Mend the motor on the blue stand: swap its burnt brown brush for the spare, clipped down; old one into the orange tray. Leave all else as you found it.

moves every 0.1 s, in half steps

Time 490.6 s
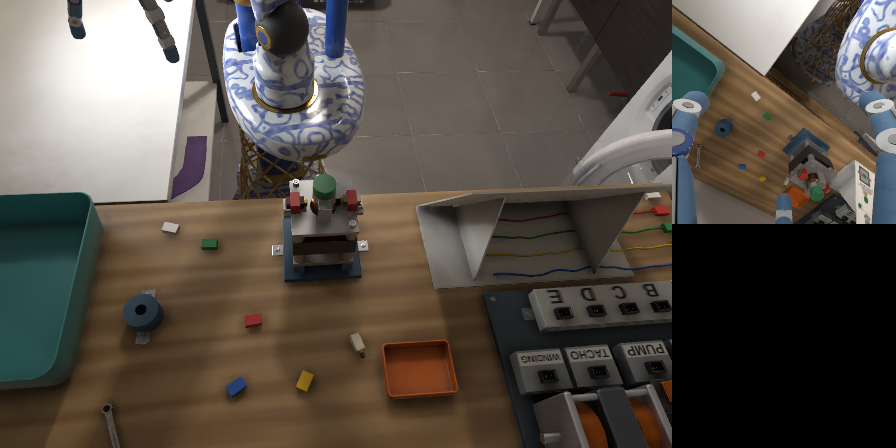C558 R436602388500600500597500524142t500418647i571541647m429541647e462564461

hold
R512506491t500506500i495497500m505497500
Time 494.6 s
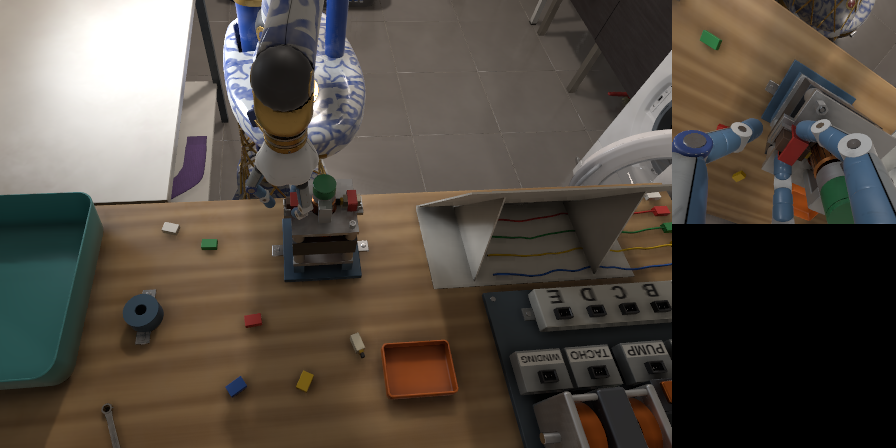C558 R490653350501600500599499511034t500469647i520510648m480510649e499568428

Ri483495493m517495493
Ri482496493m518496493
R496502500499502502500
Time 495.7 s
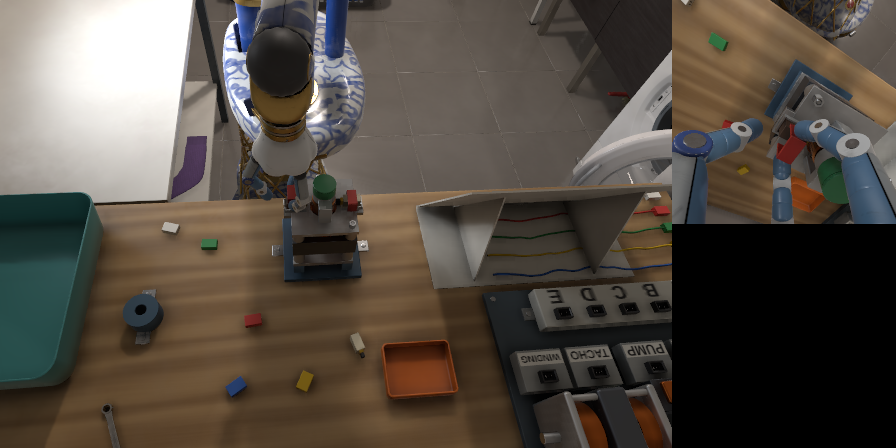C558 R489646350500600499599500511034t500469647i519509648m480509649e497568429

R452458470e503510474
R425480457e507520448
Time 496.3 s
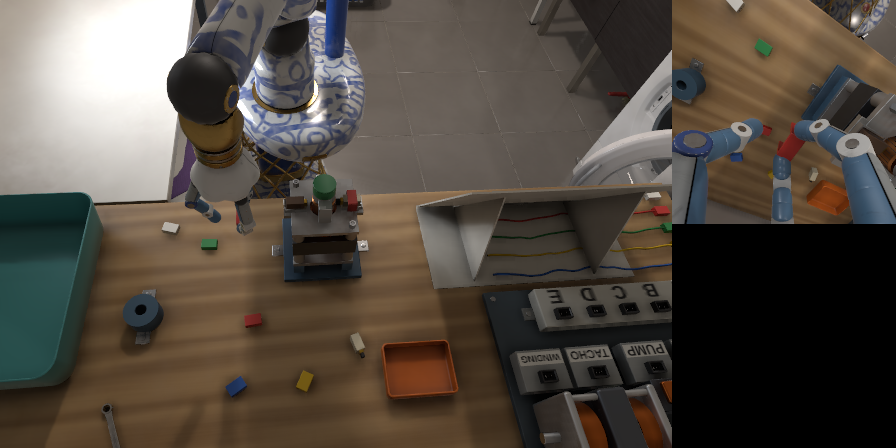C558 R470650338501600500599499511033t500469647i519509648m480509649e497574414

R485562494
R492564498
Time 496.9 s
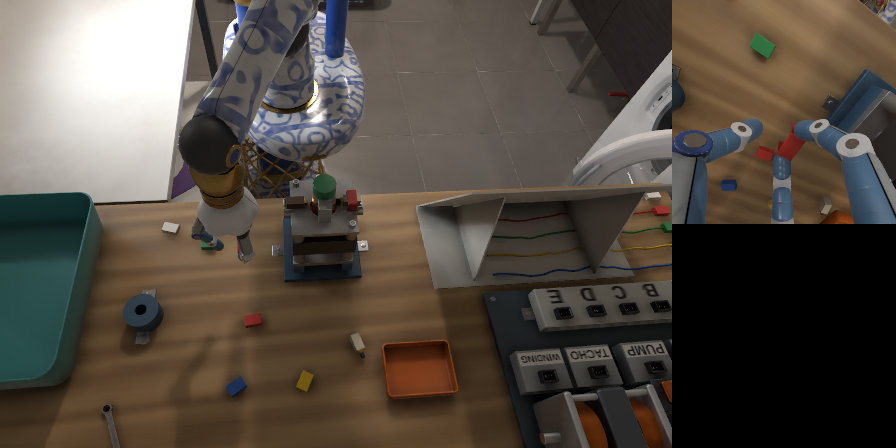C558 R468671338500600500599500511033t500469647i519509648m480509649e499579407

R499564502
R500564500
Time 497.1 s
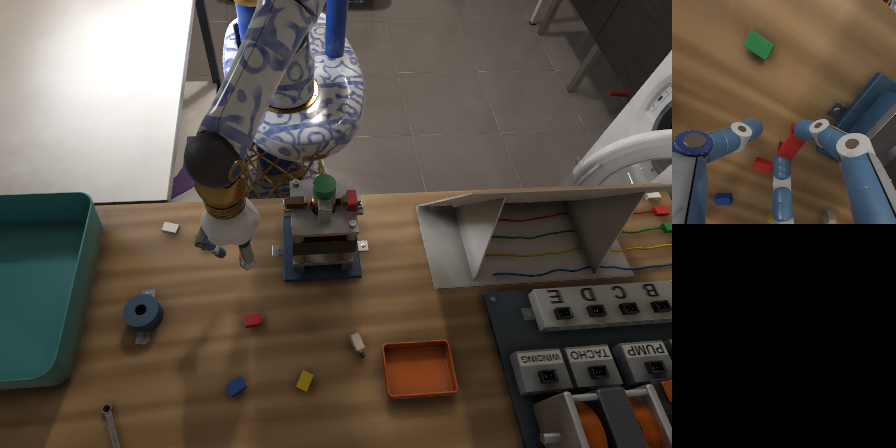C558 R468679338500600500599500511033t500469647i519509648m480509649e499581405

R500562500e509522475
R499558502
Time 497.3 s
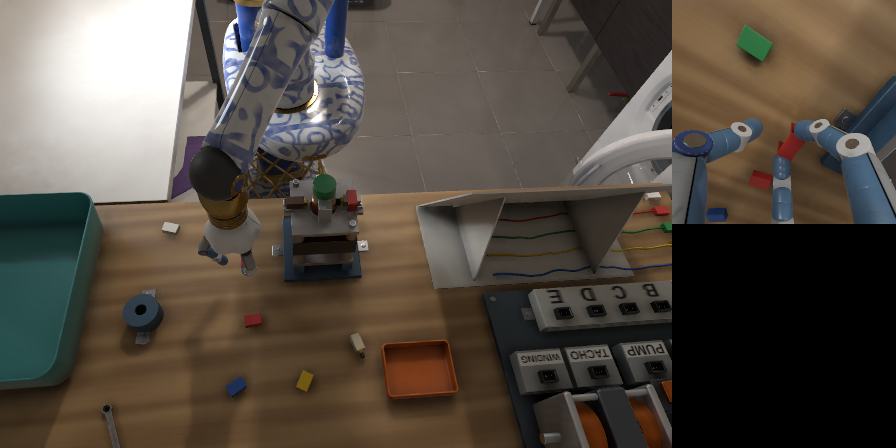C558 R468685338500600500599500511033t500469647i519509648m480509649e500583402

R500544500
R500530500
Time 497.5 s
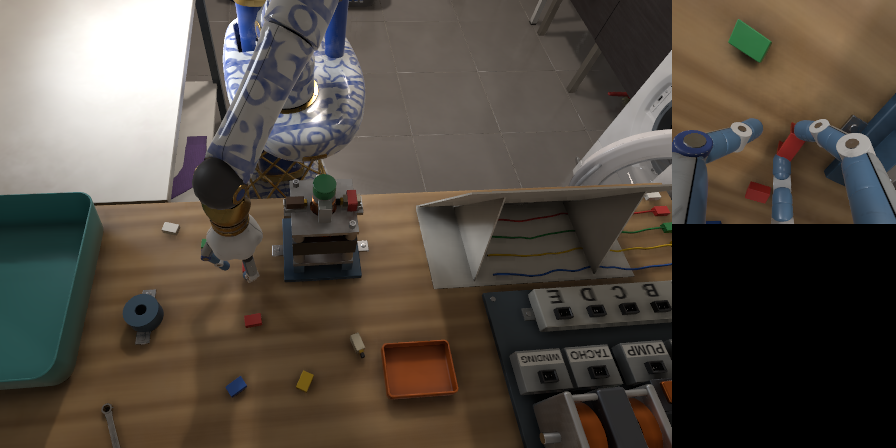C558 R468690338500600500599500511033t500469647i519509648m480509649e500585400

R499522502
R499516502
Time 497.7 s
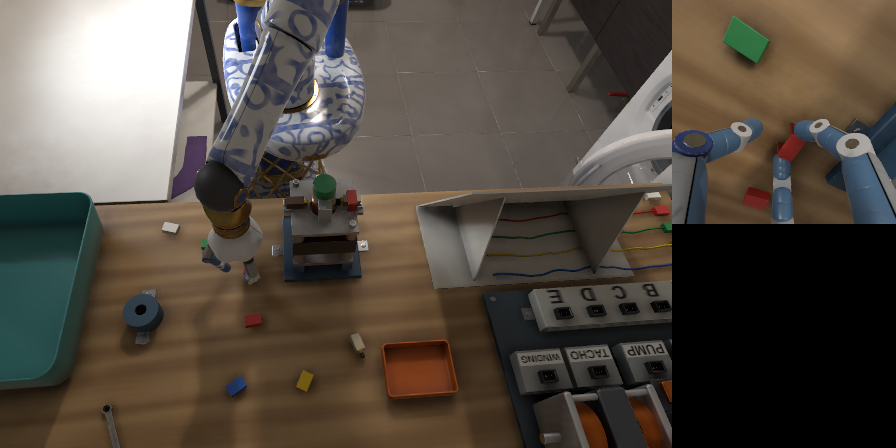C558 R468691338501600499599500511033t500469647i519508648m480509648e500586399

hold
Ri497502498m505501498
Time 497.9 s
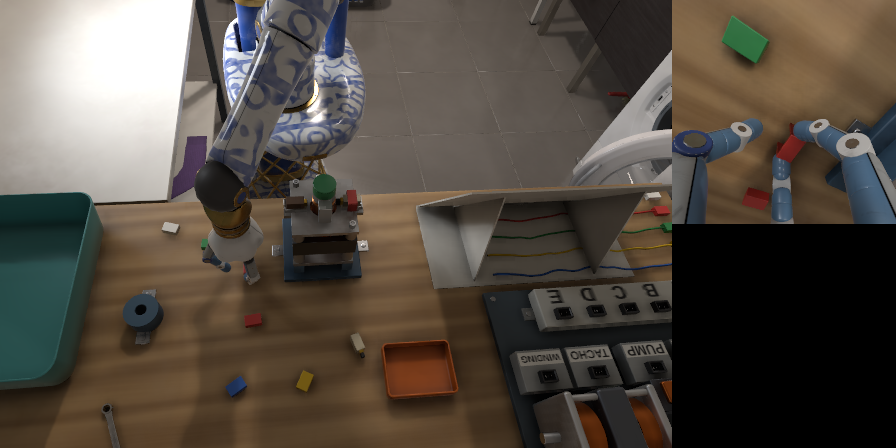C558 R468691338501600499599499511033t500469647i519508648m480509648e500586399

Ri495503497m508502496
Ri492505496m510504496
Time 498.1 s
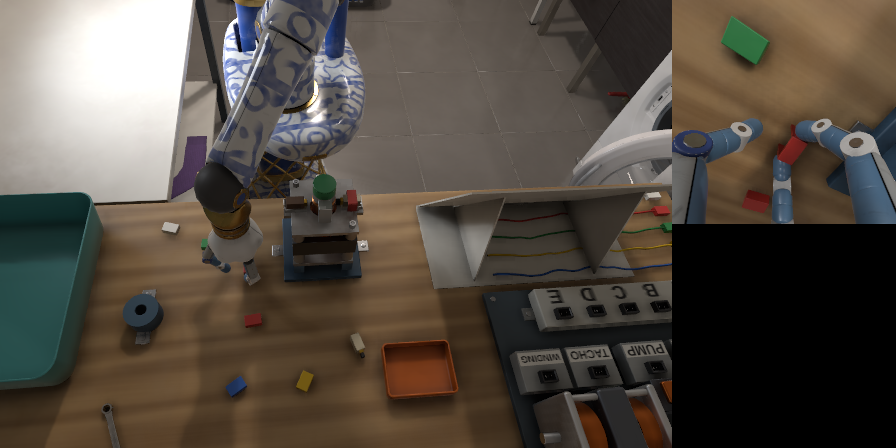C558 R468693338501600500599499511035t500469647i521510647m480510647e500586399

R500504500i493502497m509502497
Ri497499500m502500500
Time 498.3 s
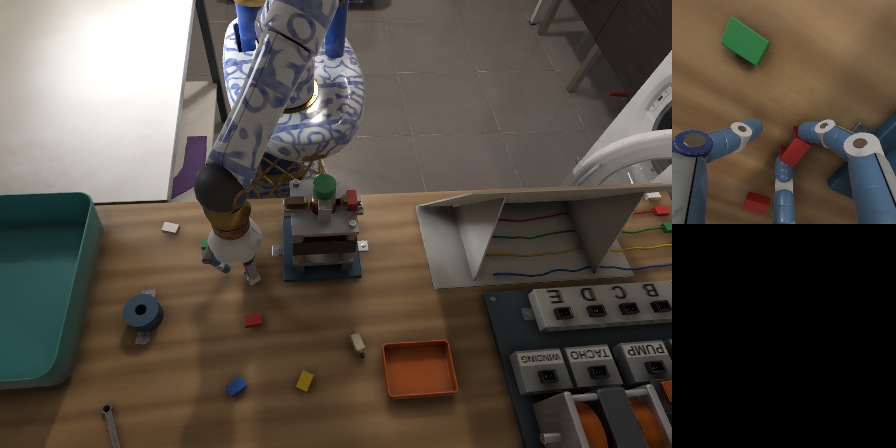C558 R468693338501600499599499510036t500469647i521512647m480511647e500586398

Ri499497501m498498501
Rt500498500i500498501
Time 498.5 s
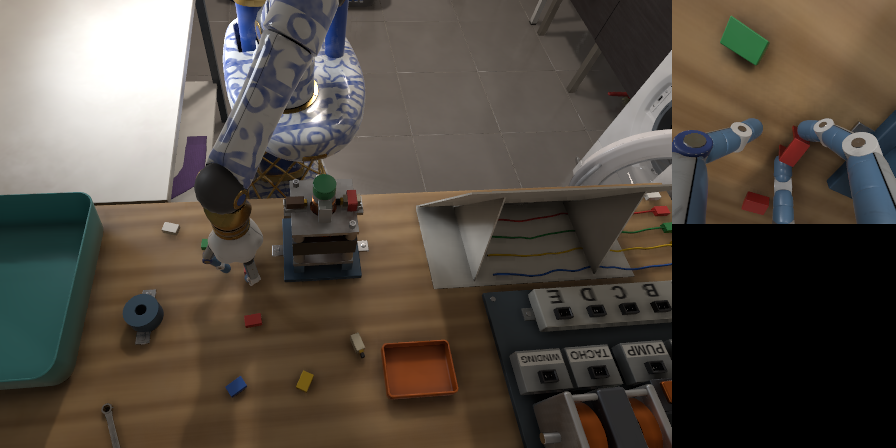C558 R468693338501600500599500511037t500469647i521510648m478510648e500586398

Rt500497500i501499500m498500501
Rt500496500i502501500m498501500
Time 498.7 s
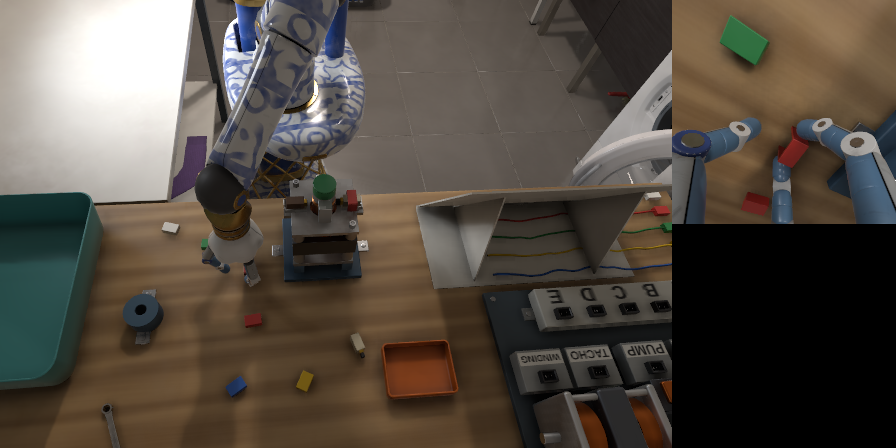C558 R468693338500600500599500511039t500467647i522510648m477510648e500586398

Rt500496500i505503499m495503499
Rt500499500i506505499m494505499
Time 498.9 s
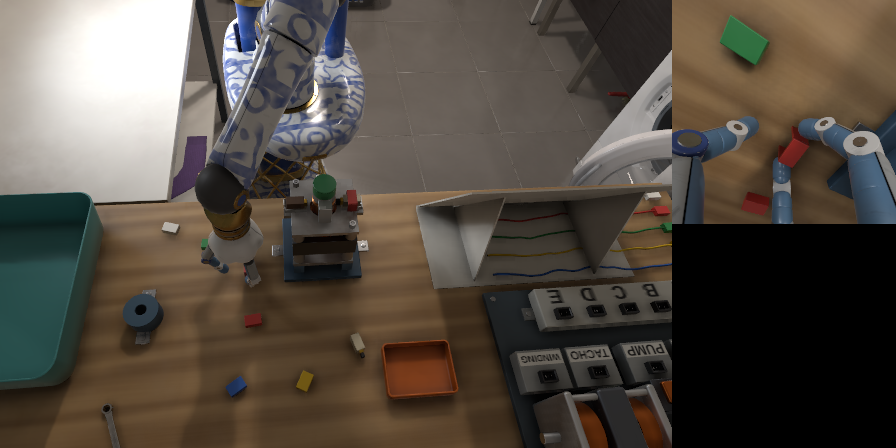C558 R468693338500600500599500511044t500464647i524511647m475512647e500586398

R500494500t500502500i504504499m496504499
R500466500t500504500i502503500
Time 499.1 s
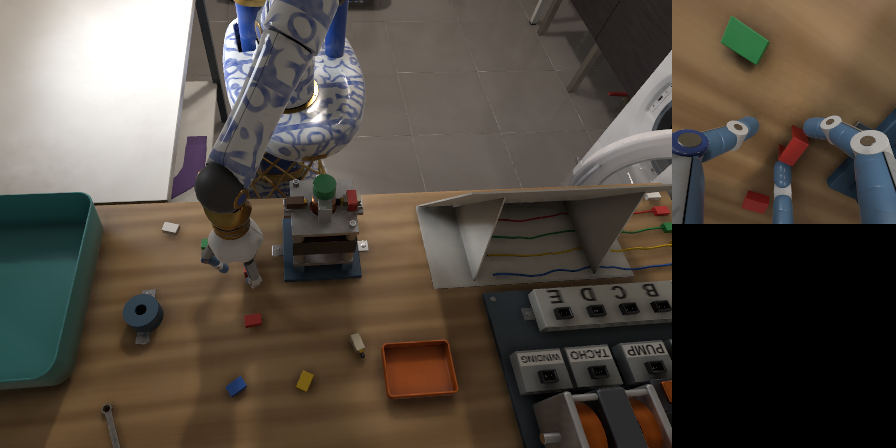C558 R468691338500600500599500511048t500466647i527514647m472514647e500586399

R500434500t500504500m500501500
R500410500i500501500e501472535
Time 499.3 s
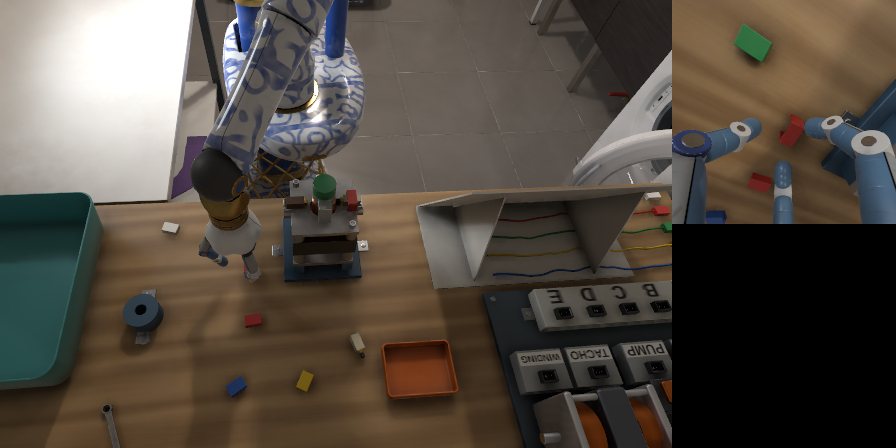C558 R468683338500600499599500510047t500468647i527515647m472515647e499583402

R503396499
R508392502
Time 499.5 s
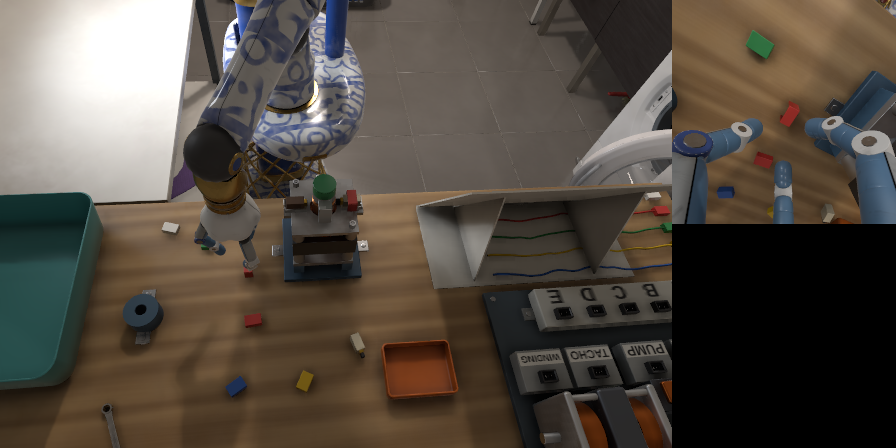C558 R469671338500600499599500511046t500469647i527515647m473515647e499580406

R516394509
R535402520
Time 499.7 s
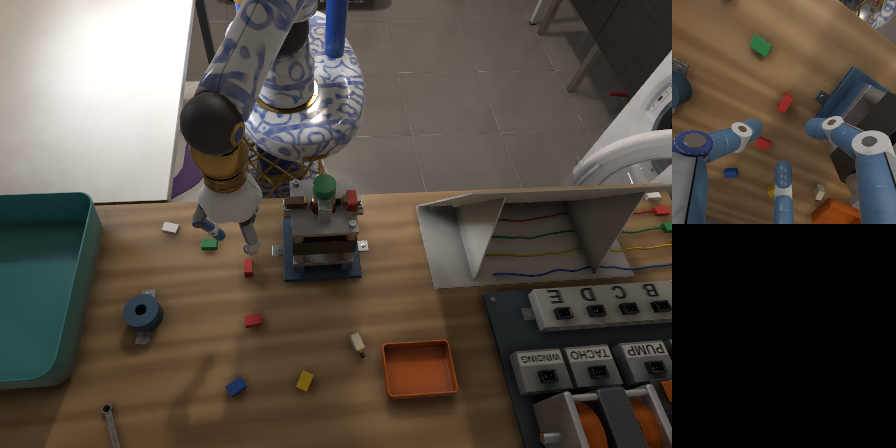C558 R471659339500600499599500510046t500469647i527515647m473515647e498576412

R553412528e504470558
R567426536e506472561
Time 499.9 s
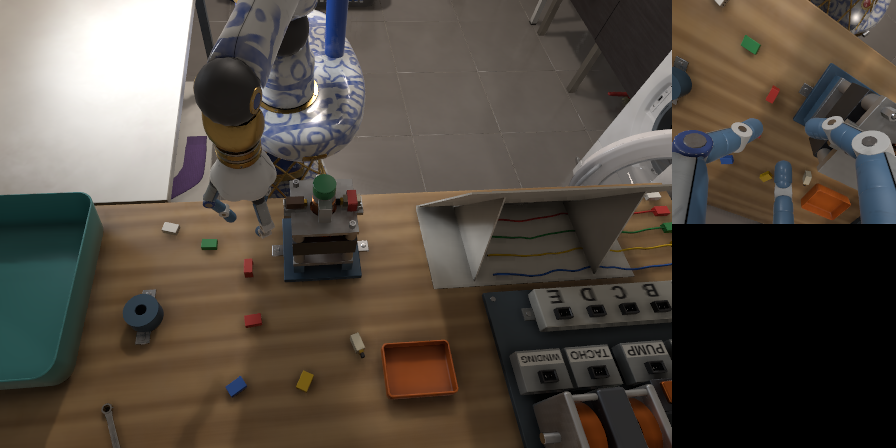C558 R477650343500600499599500510046t500469647i527515647m473515647e498572418

R573444542
R566472538
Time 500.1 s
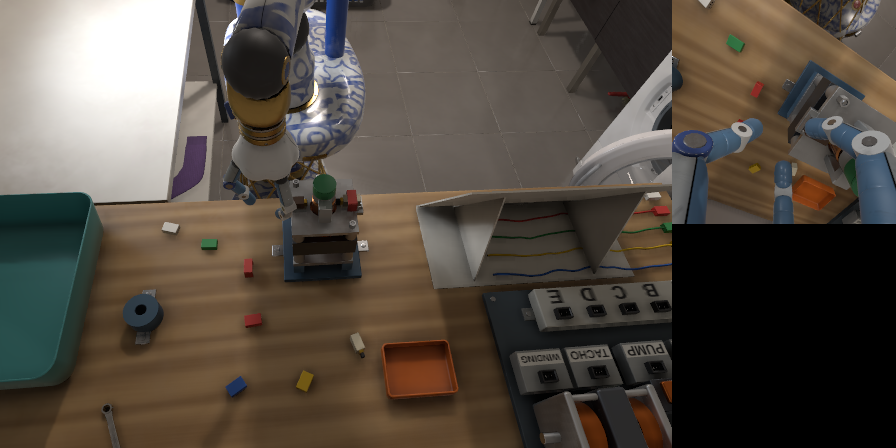C558 R485645347500600499599500510046t500469647i527515647m473515647e498569425

R552496530
R529516517
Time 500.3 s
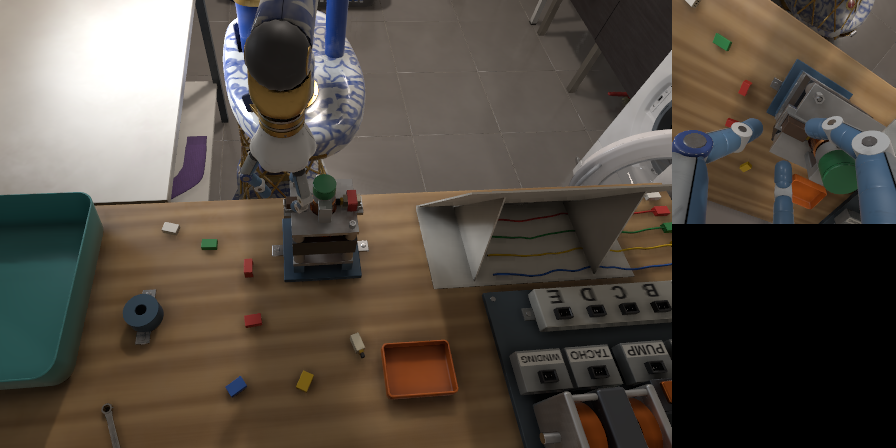C558 R490646350500600499599500511046t500469647i527515647m473515647e498568429

R510530506
R502532501
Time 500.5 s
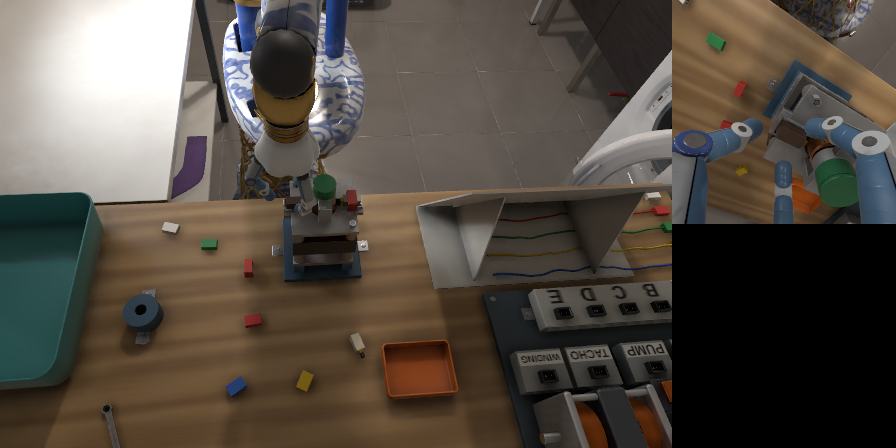C558 R490649350500600500599500511046t500469647i527515647m473515647e498568429

R500526500
R498514499
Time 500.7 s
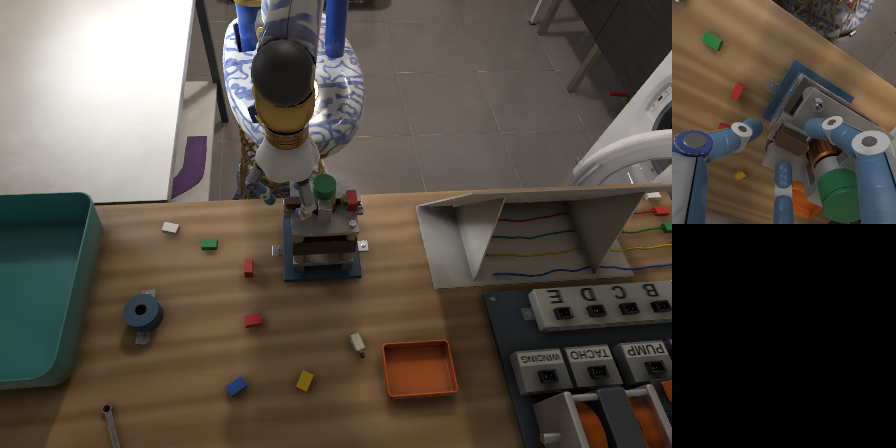C558 R490652350500600500599500510046t500469647i527515647m473515647e499568429

hold
hold
hold
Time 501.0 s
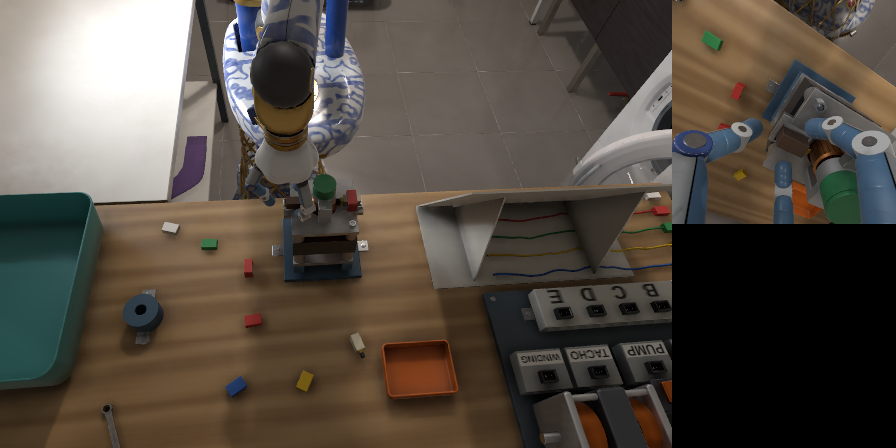C558 R490652350500600500599500511046t500469647i527515647m473515647e499568428

Ri493496502m508496502
hold
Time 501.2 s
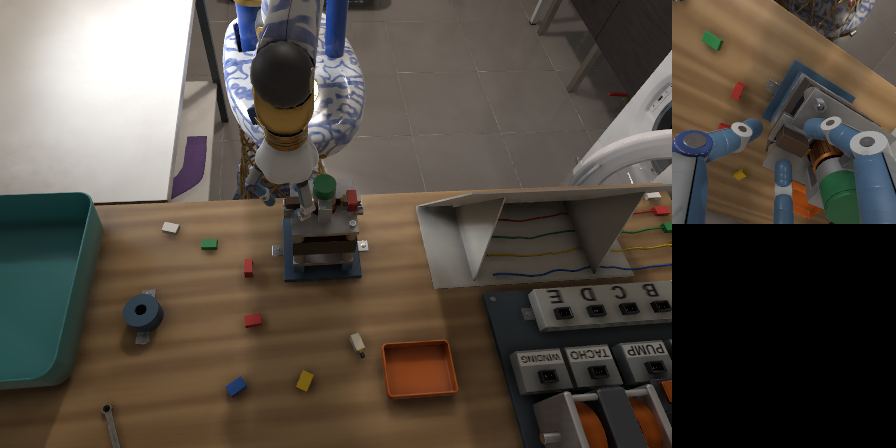C558 R490652350500600500599500511042t500469647i525514648m475514648e499568428

Ri493496502
Ri492496501m509495500
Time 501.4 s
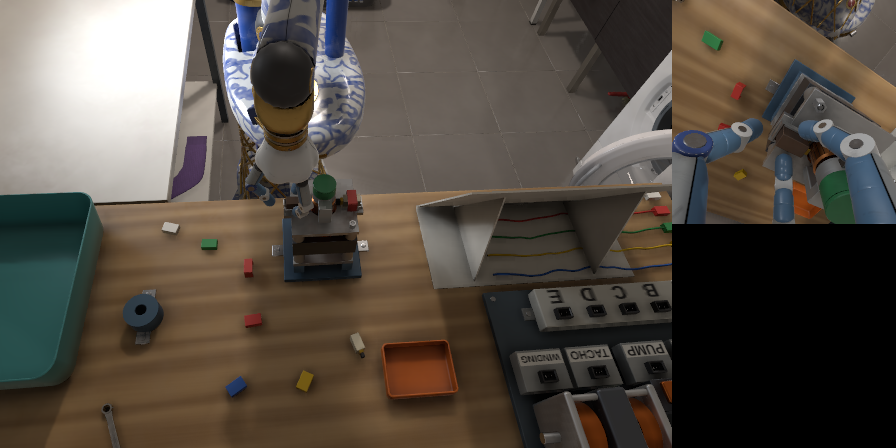C558 R490652350500600500599500511036t500469647i521512649m480511649e499568428

Ri491495500m510495499
Ri490494498m510494498
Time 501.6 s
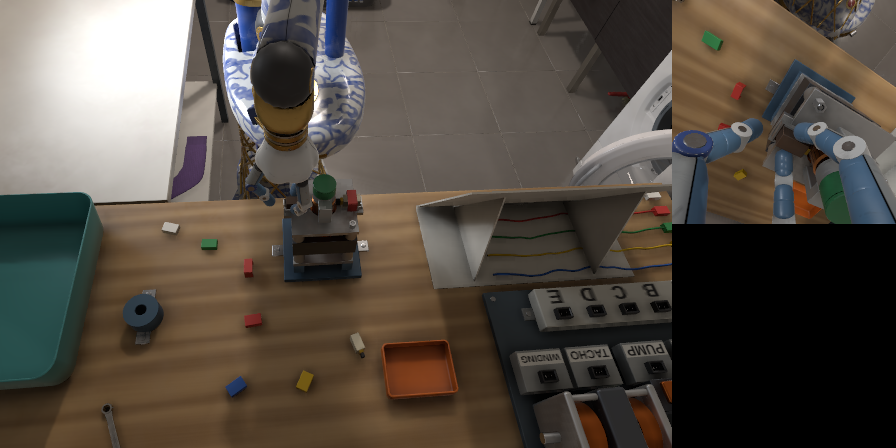C558 R490652350500600500599500511028t500469647i516509649m485508649e499568428

Ri490494497m509495498
Ri487493495m512494496
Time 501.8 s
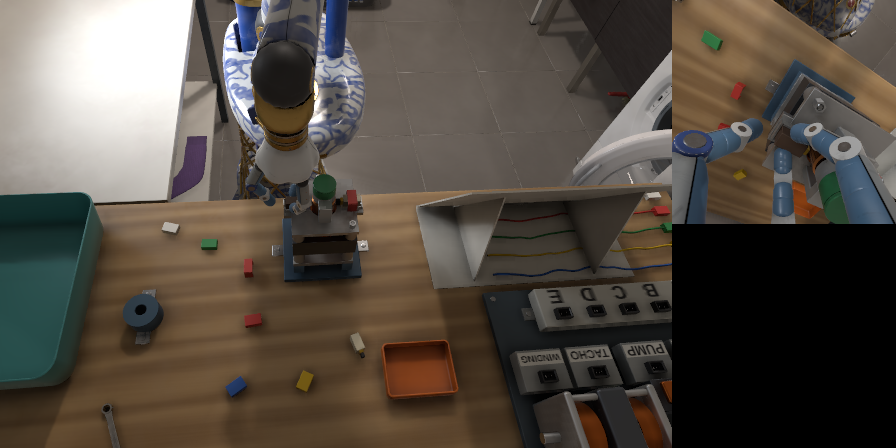C558 R490652350500600500599500511025t500469647i514507649m486506649e499568428

Rm513495496
Ri488495495
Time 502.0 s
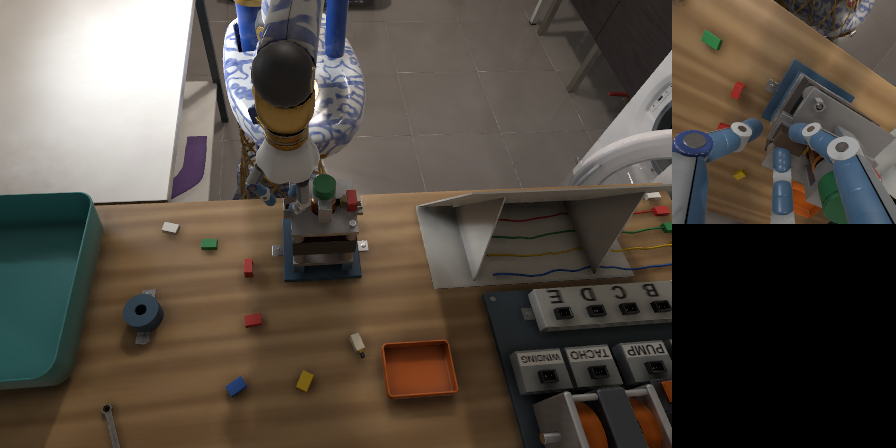C558 R491652350500600500599500511024t500469647i514506649m487505649e499568428

Ri488496495
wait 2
R500492500
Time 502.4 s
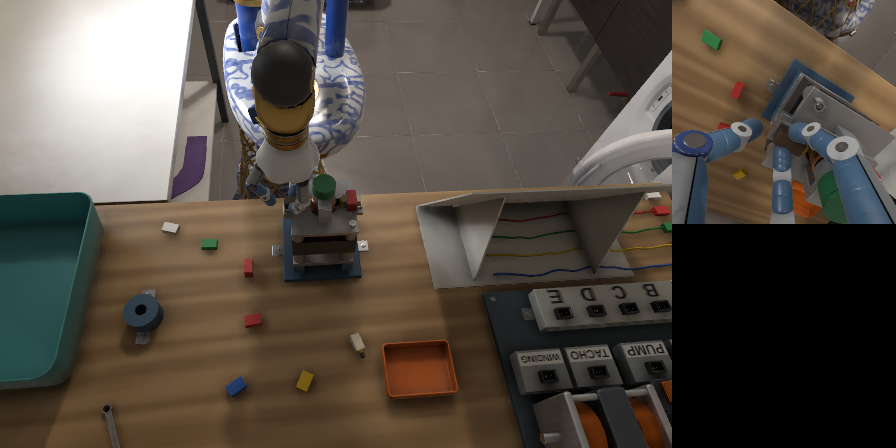C558 R491652350500600500599500511024t500469647i514506649m487505650e499568428

R502482501
R502472501
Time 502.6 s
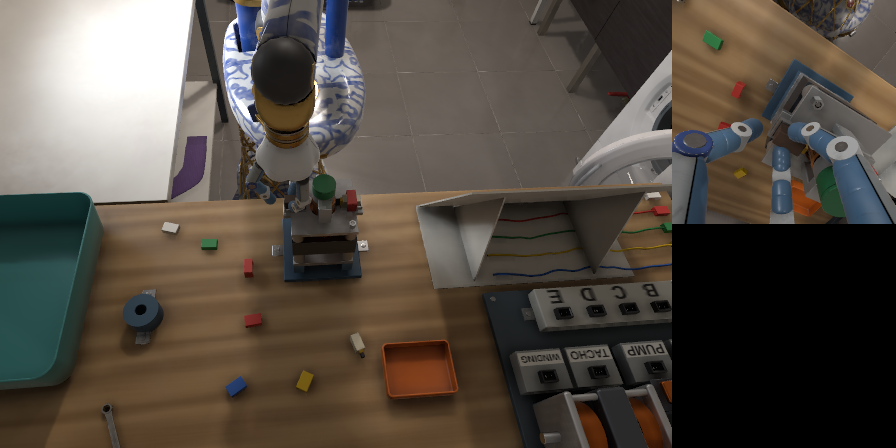C558 R491650350500600500599500511024t500469647i514505649m487504650e498568429

R502462501
R503442499500502500500
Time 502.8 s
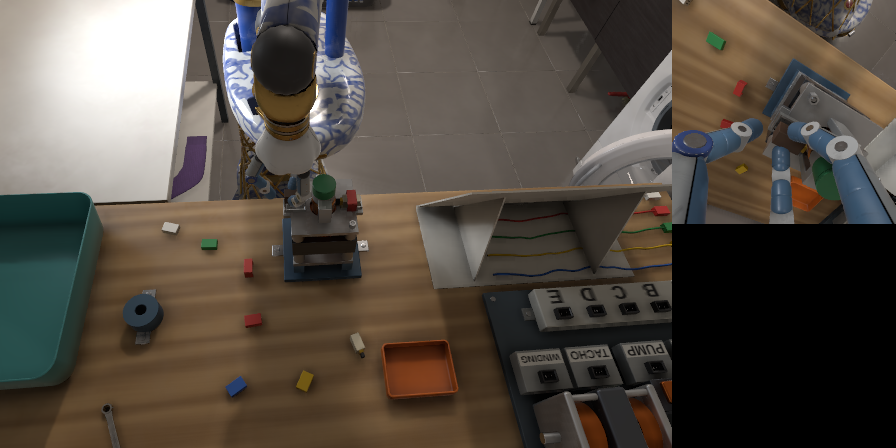C558 R491646350500600499599500510023t500469647i515504649m487504649e497567430

R508426493500506500500e502500504
R533430475502528497500
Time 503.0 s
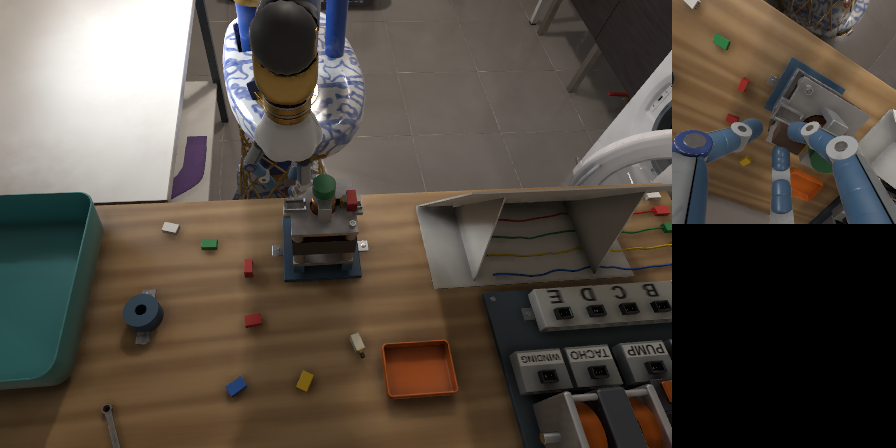C558 R491638350500600499600500508023t500469647i515504649m487504649e497567431

R560444456504550493500
R574470443502564492500
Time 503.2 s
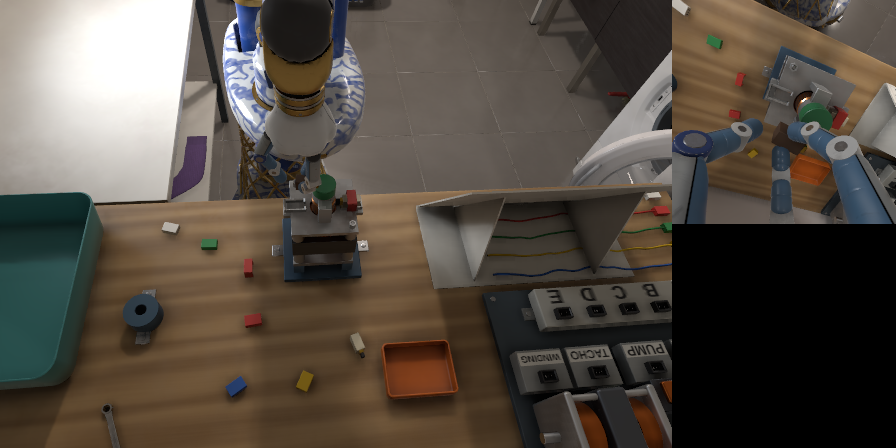C558 R498631345502600500599498490023t500469647i515504649m487504649e502570426

R578490441502570492500
R582500438502572489500
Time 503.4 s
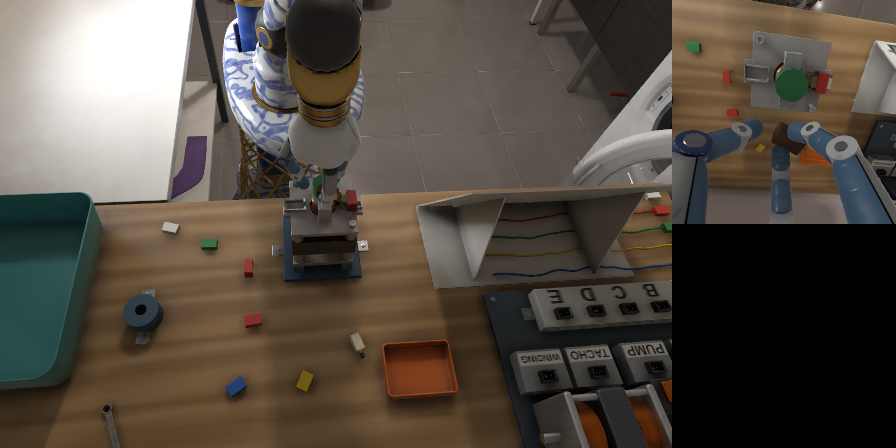C558 R506629339505600500593496464023t500469647i515504649m487503649e507574420

R582504438497574489500
R581504440497574489500e539546456
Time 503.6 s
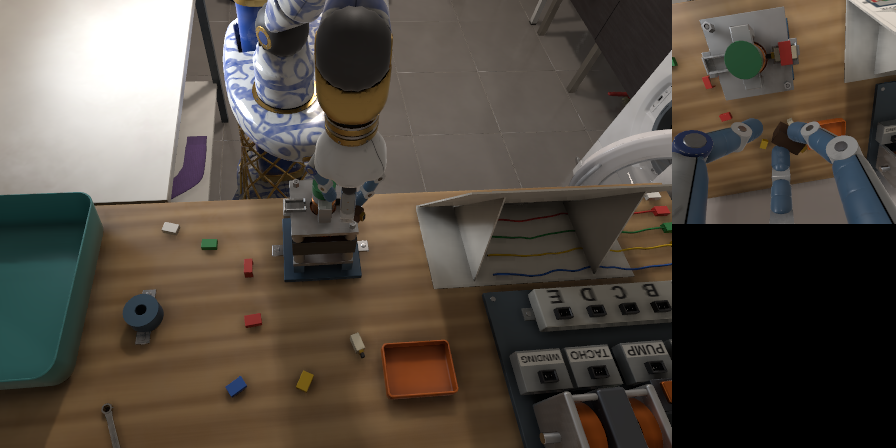C558 R515629332508600498579492440023t500469647i515504649m487503649e511579414

R582504441495572488500e536550454
R583510437494572490500e530552455
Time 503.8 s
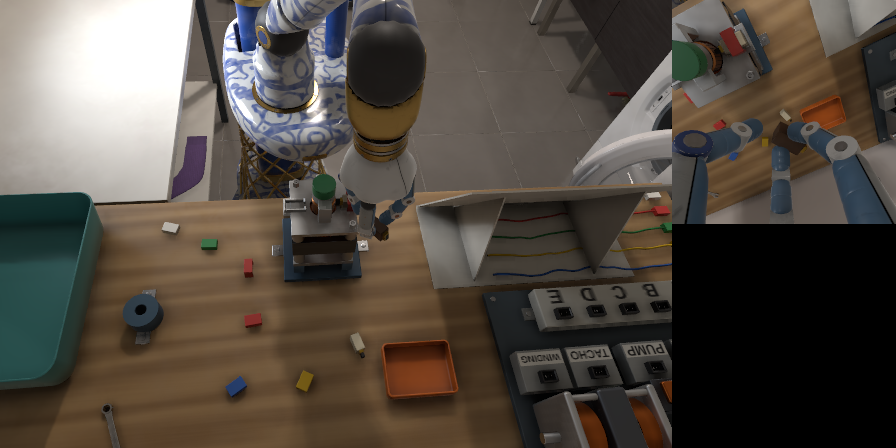C558 R524630325510599494560489421023t500469647i514504649m487503649e515585408

R582516438493572492500
R574538439492564493500
